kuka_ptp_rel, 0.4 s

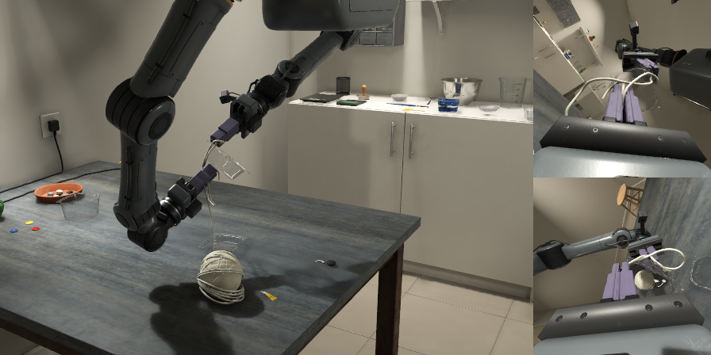R joints 42 50 -101 122 0 -7 -80, 275 32 292, 15 90 -42, 40 -44 -81, 3. L joints 27 26 -88 52 -20 94 -116, 288 53 213, -19 -86 47, -52 50 70, 8. Torso joints 608. Base. Camera -529 1090 592, 51 -81 -29, -85 -53 -2

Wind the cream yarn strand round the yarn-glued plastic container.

R: GRIP(5.7)
L: GRIP(5.2)
